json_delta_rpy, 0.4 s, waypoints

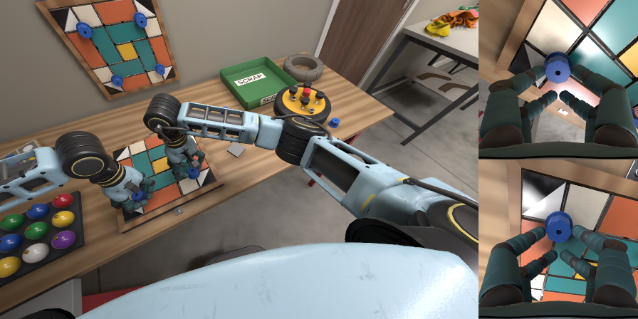R 434 73 49, 0 0 -100, -46 89 0, 32, tips 17 -24 131, 19 25 132, -19 10 127, -19 -9 127. L 363 217 48, 0 -1 -100, 78 -62 0, 32, tips 21 24 130, 19 -25 131, -19 -9 127, -19 9 127. Base. Head -14 57. Camera 121 -15 530, 52 -13 -84, -25 -97 0

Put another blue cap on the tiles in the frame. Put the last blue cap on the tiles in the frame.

{"right": {"position": {"x": -0.7, "y": -0.2, "z": 45.3}, "rotation": {"roll": 0.0, "pitch": 0.0, "yaw": -0.2}, "grip": 0.38, "thumb": {"thumb_x": 1.0, "thumb_y": -6.3, "thumb_z": 0.0}, "index": {"index_x": 0.0, "index_y": 4.8, "index_z": -1.0}, "middle": {"middle_x": 0.0, "middle_y": 18.2, "middle_z": 3.7}, "ring": {"ring_x": 0.0, "ring_y": -19.1, "ring_z": 3.8}}, "left": {"position": {"x": -0.6, "y": 0.1, "z": 45.5}, "rotation": {"roll": 0.3, "pitch": 0.1, "yaw": 5.4}, "grip": 0.38, "thumb": {"thumb_x": -2.1, "thumb_y": 4.6, "thumb_z": 1.1}, "index": {"index_x": 0.0, "index_y": -5.1, "index_z": -0.1}, "middle": {"middle_x": 0.0, "middle_y": -19.1, "middle_z": 3.4}, "ring": {"ring_x": 0.0, "ring_y": 19.1, "ring_z": 3.6}}, "base": {"forward": 0.0, "left": 0.1, "turn_left": 0.0}, "head": {"pan": 0.1, "tilt": 0.0}}
